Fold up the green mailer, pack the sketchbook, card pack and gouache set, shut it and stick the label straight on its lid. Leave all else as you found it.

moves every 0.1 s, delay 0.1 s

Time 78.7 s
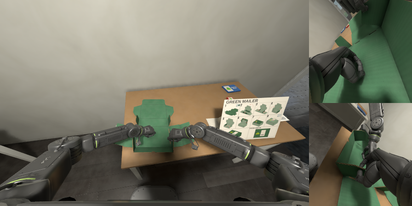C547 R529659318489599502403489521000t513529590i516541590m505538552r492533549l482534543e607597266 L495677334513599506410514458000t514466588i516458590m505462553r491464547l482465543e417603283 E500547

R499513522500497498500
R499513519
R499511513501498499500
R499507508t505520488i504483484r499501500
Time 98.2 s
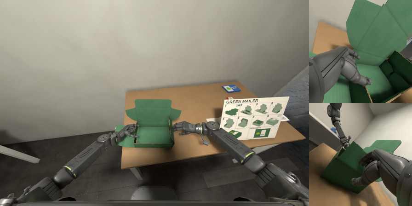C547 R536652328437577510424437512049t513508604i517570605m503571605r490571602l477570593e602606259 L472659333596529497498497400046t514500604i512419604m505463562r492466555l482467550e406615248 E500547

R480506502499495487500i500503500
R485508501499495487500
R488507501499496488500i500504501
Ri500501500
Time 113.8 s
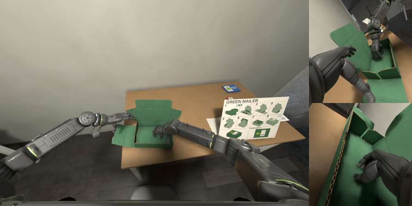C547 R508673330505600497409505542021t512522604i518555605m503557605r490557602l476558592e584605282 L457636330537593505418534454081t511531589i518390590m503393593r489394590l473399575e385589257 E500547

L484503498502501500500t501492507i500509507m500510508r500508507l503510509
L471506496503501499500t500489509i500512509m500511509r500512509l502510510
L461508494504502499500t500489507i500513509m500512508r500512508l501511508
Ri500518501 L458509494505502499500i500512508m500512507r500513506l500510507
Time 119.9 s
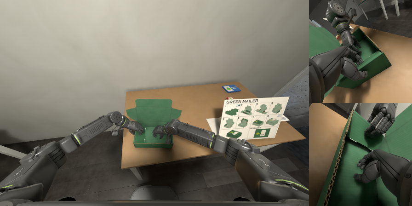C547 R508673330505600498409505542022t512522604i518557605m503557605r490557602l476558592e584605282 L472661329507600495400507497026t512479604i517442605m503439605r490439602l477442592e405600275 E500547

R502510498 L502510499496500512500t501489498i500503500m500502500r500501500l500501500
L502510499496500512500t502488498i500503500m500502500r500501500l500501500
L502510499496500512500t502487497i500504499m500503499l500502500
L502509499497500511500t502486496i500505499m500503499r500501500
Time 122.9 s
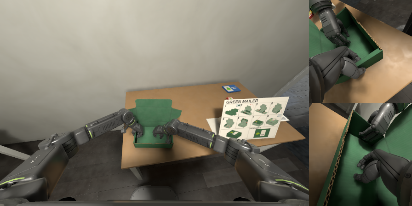C547 R508673330504600497409505542022t512522604i518556606m503557606r490557602l476558592e584605282 L470668329470594486405469498006t513468602i517451604m504449603r489448601l477449592e413598285 E500547

hold
Ri501513501
Rm501500500 Lr501503499
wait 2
L500505498498500495500t504478490i499510496m500505498r500502500
Ri500513502 L499506498496499490500t501492497i500504499m500502499r500501500
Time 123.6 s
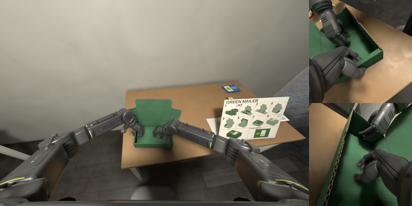C547 R508673330505600497409505542022t512522604i518557605m504557605r490557602l476558592e584605282 L470667329470594486405469498006t513468602i518451604m504449603r490449601l477450592e413598285 E500547

L498507497494499486500t500501500i500499500m500499500r500499500l500499500
Rm499500500 L498508497494499484500t500501500i500498500m500498500r500498500l500498500
L498507497494499484500t500501500i500497500m500497501r500497500l500497500
L498506498495499484500m500497500
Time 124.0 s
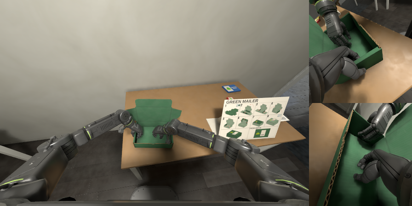C547 R508673330504600497409505542022t512522604i518557605m504557605r490557602l476558592e584605282 L469669328483597480402482498009t512471603i518450604m504449603r490448601l477449592e413600282 E500547

L498505499496499487500t500501499r500499500
L499505499497499490500m500501500
L499505499498500493500
L498507499498500494500t501500500
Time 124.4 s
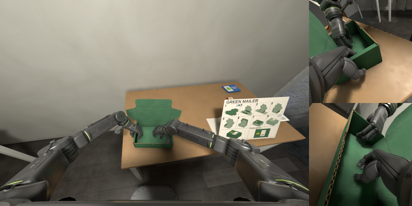C547 R508673330504600497409505542022t512522604i517557605m503556605r490557602l476558592e584605282 L470671327499597476400498498012t512472602i518448604m504446603r490446601l477447592e413602280 E500547

L498508500497500494500
L497509500497499494500
Ri501511502 Lt500498500
L496509499t500497500
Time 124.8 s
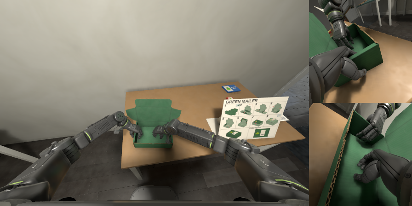C547 R507673330504600497409505542023t512522604i517558605m503556605r490557602l476558592e584605282 L470671328505597475400505499013t513474603i518448604m504448603r490446601l477447592e414603281 E500547

Ri501510501 Lt500496500
Ri501509501 Lt500495499
hold
Lt500495498
Ri501508502 Lt500502501i499501501m500502502r500503501l500502500
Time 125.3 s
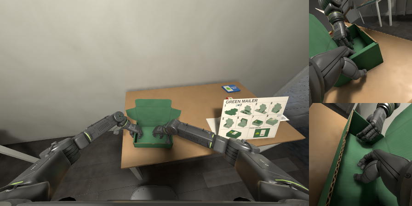C547 R507673330504600498409505542023t512522604i518558605m503556605r490557602l476558592e584605282 L470671328506597476400506499013t513474603i518448604m504448603r490446601l476447592e414603280 E500547

Lt500503501
Lt500503501i500502501m500502501
Ri501507502 Lt500498500i500501500m499500500r500503500l501501500
Lt501485496i500506498m500503498
Lt503473490i499513495m500507497
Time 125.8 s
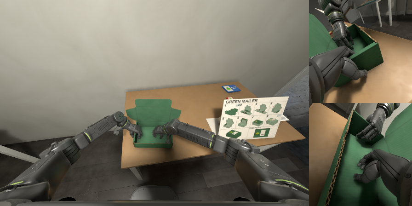C547 R507673330504600498409505542023t512522604i518558606m503556605r490557602l476558592e583605282 L470671328506597476400506499013t513475604i518450605m503450605r490450602l476449592e413604280 E500547

Ri501507501 Lt504465482i499517492m501509496r500504500l501503500
Lt504469484i499512494
L497508499495498498500t504470485r500504500l501504500
Lt503473487i499510496
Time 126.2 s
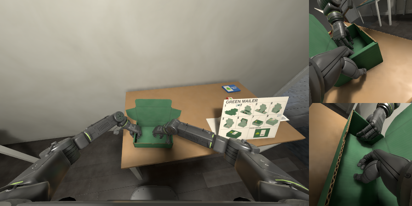C547 R507673330504600498409505542022t512522604i518557606m503556605r490557602l476558592e584605282 L470671328505597477400505500004t513471603i517455603m504454603r490453602l476452592e414603280 E500547

Ri501507501 Lt503475489i500509497m500504499r500504498
Lt502478491i501507497m500503499
Ri501506501 Lt502481493i501505498m500502500r500503499
Lt501485495i501503499m500501500r500502499
Rt500497500i501509501m500503500r500503500l500504500 Lt501489497i500502499m499500500r500501500
Rt500493500i501514501m500507500r500507500l500507500 Lt500496499i500501500m500500499l501500500
Ri501515501m501509500 Lt500500499i499500500r500499500l500499500
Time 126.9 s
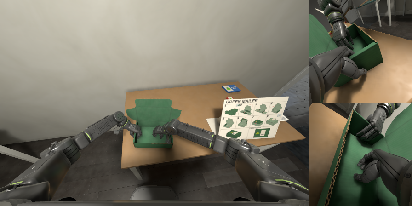C547 R507673330504600498409505542023t512522604i518558605m503557605r490558602l476559592e584605282 L470671328506597476400506500006t513473604i518455604m504454604r489455602l475454592e414603281 E500547

Ri501516501m501508501 Lt500500499i499499500m500499500l500498500
Ri501516501m501507501 Lt500501500i500498500m500498501r500497500l500497500
Ri501516501m500505501 Lt500501500i500497500m500497501r500497500l501497500
Ri501516501 Lt500504500i500493500m500493500r500492500l500494500
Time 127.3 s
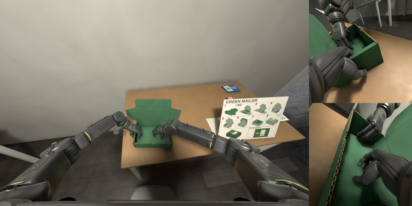C547 R508673330504600498409505542034t512516604i518560605m504563604r490564603l476565592e583605282 L470671328506597476400506499009t513475604i517454604m504453604r489453602l474452592e414604281 E500547

Ri501516501 Lt500510500i500487501m500487501r500486500l501486500
Ri500517501 L495508499t500511500i500486501m500486501r500487500l501486501
Lt500507500i501490501r500490500
Ri500518501m500504502 Lt500502500l503494500
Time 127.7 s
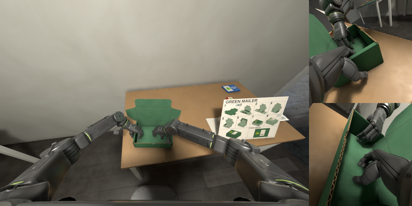C547 R508673330504600498409505542035t512515604i518561605m504564604r490564603l476565592e583605282 L470671328507597476400507499029t513483604i517442605m504441605r489441602l474440592e413604280 E500547

Li501498500
Ri501519501 L495507499
L496504499497498500500
Ri501520500 L496500499498498501500
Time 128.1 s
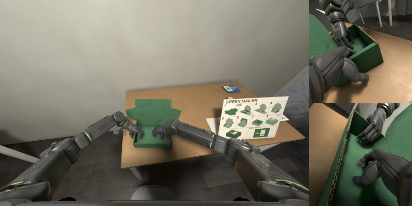C547 R507673330504600498409505542035t512515604i518561605m504564605r490564603l476565592e583605282 L469671328507597476400507499036t513485604i518437605m504437605r489436602l476435592e413604281 E500547

Rm499504502 L497497499500498502500
R499506499i500521500 L498491500501499502500
R501489499499499500500m499503502 L499477500503498500500e482489497
R503469499499497503500 L500461501505496499500
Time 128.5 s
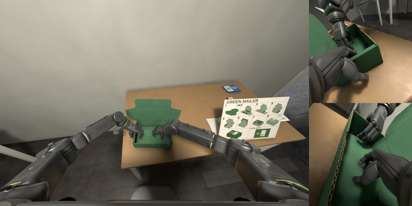C547 R508672329505600497409505542038t512515604i518566606m503564606r490564603l476565592e585604281 L470669327504597478400504498036t513485604i518437605m504437605r489436602l477434592e412603279 E500547

R504449500499496505500i500504499 L499451500507494498500
R506440498499496506500i500487500m500498499 L499448497507493497500
R512444495499497506500i500484500m501497498 L497451494506490497500
R520453494498497506500i500487500 L495456492505486497500
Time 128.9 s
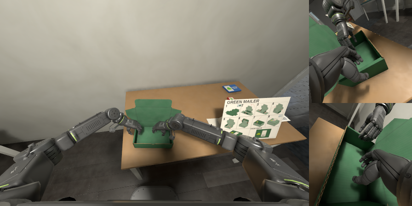C547 R509657328499600497408500538042t512515604i518573605m503566606r490564603l476565592e591600281 L469653327507599486401506491036t513485604i518437605m504437605r489436602l477434592e403597275 E500547

R533462492498496506500 L494460491504483497500
R544469490498496507500e540474482 L493464490503483497500
R552472488498496507500 L495475492501488498500
R553475487499496507500 L498487494
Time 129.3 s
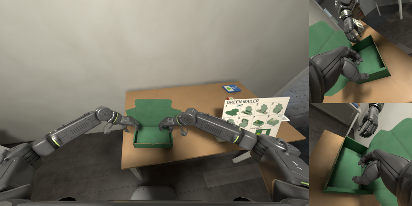C547 R520644326492600495406494534037t512515604i518564605m504564605r490564603l476565592e602592278 L467640324512599492404510474036t513485604i518437605m504437605r489436602l477434592e393591268 E500547

R539483490499497505500
hold
R507497498
hold
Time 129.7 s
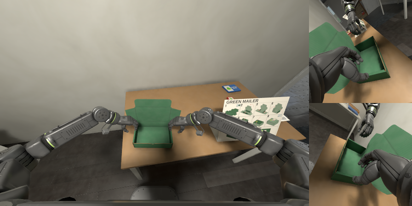C547 R531639324486599494406489532037t512515604i518564605m504564605r490564603l476565592e612586271 L467638324513599493405510470036t513485604i518437605m504437605r489436602l477434592e390589267 E500547

hold
hold
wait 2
R501500499
L499500499
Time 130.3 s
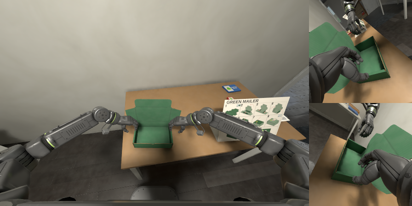C547 R532638323487599493406489531037t512515604i518564605m504564605r490564603l476565592e613585270 L467638324513599492405510470036t513485604i518437605m504437605r489436602l477434592e390589267 E500547

hold
hold
hold
R517490496500508500500
R534481494499516500500
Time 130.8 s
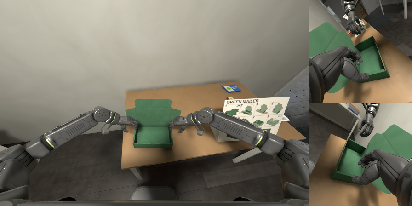C547 R533638323487599494406489533037t512515604i518564605m504564605r490564603l476565592e614584269 L467638324513599492405510470036t513485604i518437605m504437605r489436602l477434592e390589266 E500547

R548474493499522500500
R551472492499523501500 L501499498501500500500
R551472493499523501500
R551472493499523500500
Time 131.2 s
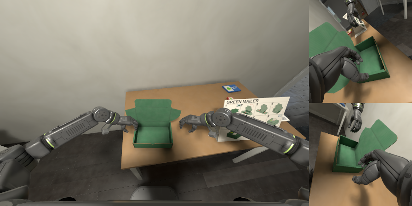C547 R548630322485599496416489554037t512515604i518564605m504564605r490564603l476565592e622576260 L467638324513599493405511471036t513485604i518437605m504437605r489436602l477434592e390589267 E500547

R551472494499523500500
R551472493499523500500
R550472494499524500500
R550473495499524500500
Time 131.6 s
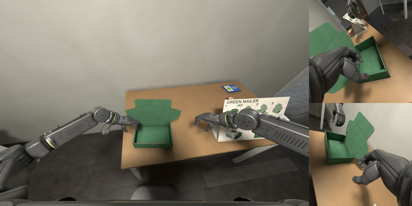C547 R565620320484599499434490575037t512515604i518564605m504564605r490564603l476565592e629562247 L467638324513599493405511471036t513485604i518437605m504437605r489436602l477434592e390589267 E500547

R551473498499524500500
R551474501499523500500
R551476505499523500500
R551478509499523500500
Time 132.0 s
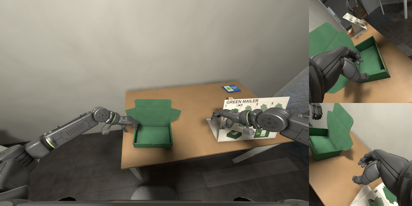C547 R583611320484599503458491590037t512515604i518564605m504564605r490564603l476565592e631548236 L467638324513599493405511471036t513485604i518437605m504437605r489436602l477434592e390589267 E500547

R552479512499523500500
R552480515499524500500
R552480516500524500500e499497496
R552480517500524500500e500501498
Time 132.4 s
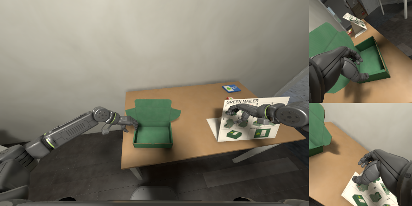C547 R601604325485599506485492598037t512515604i518564605m504564605r490564603l476565592e630542231 L467638324513599493405511471036t513485604i518437605m504437605r489436602l477434592e390589267 E500547

R552480516500524500500
R552480516499524500500
R551481517499524499500
R551481517499524499500
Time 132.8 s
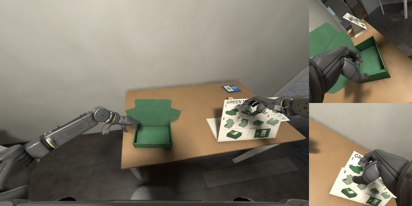C547 R619598331486599509513493599037t512515604i518564605m504564605r490564603l476565592e630542230 L467638324513599493405511471036t513485604i518437605m504437605r489436602l477434592e390589267 E500547

R551481517499523499500
R551480517500524499500
R551480517500524499500
R551480517500524499500
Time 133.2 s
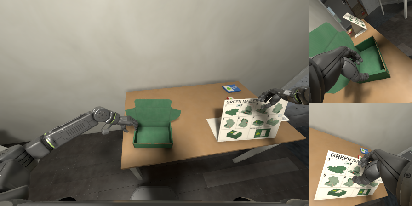C547 R636591337489599511539494592037t512515604i518564605m504564605r490564603l476565592e630545234 L467638324513599493405511471036t513485604i518437605m504437605r489436602l477434592e390589267 E500547

R551481517499524500500
R548482516499523500500
R533488511499516499500
R516493506
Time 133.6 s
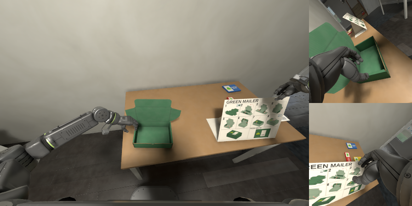C547 R654585343491599513563495578037t512515604i518564605m504564605r490564603l476565592e630553243 L467638324513599493405511471036t513485604i518437605m504437605r489436602l477434592e390589267 E500547

hold
hold
hold
hold
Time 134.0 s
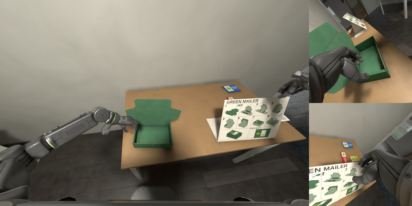C547 R656584344493599513566495575037t512515604i518564605m504564605r490564603l476565592e629555247 L467638324513599493405511471036t513485604i518437605m504437605r489436602l477434592e390589267 E500547

R499500499
hold
B500498501
B499494504
B497489507
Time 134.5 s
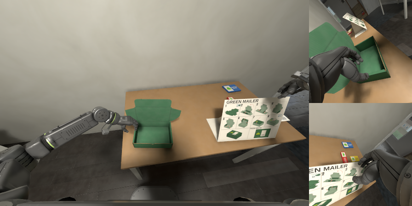C547 R656584344493599513566495575037t512515604i518564605m504564605r490564603l476565592e630555247 L467638324513599493405511471036t513485604i518437605m504437605r489436602l477434592e390589267 E500547

B496485509
R502500498 B496481511
B495476514
B494472517
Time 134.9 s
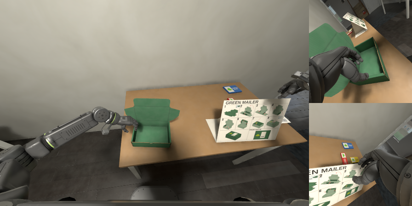C547 R657584344493599513566495575037t512515604i518564605m504564605r490564603l476565592e630555247 L467638324513599493405511471036t513485604i518437605m504437605r489436602l477434592e390589267 E500547

B493468520
B492464522
B491460524
B491456527
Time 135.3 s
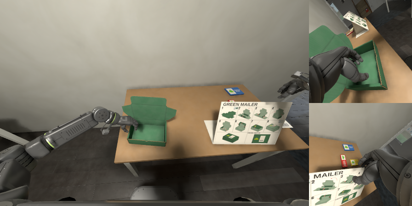C547 R657584344493599513566495575037t512515604i518564605m504564605r490564603l476565592e630555247 L467638324513599493405511471036t513485604i518437605m504437605r489436602l477434592e390589266 E500547

B490453529
B490450530
B489447532
B489444534
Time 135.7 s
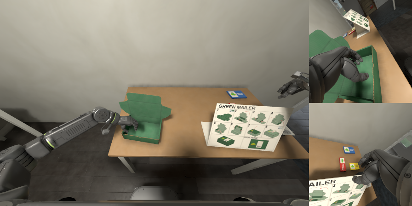C547 R657584344493599513566495575037t512515604i518564605m504564605r490564603l476565592e630555247 L467638324513599493405511471036t513485604i518437605m504437605r489436602l477434592e390589267 E500547

B488442536
B488439537
B487437538
B487435539
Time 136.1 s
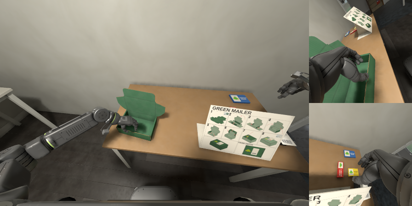C547 R657584344493599513566495575037t512515604i518564605m504564605r490564603l476565592e630555247 L467638324513599493405511471036t513485604i518437605m504437605r489436602l477434592e390589267 E500547

B487434540
B487433541
B486432542
B486431542
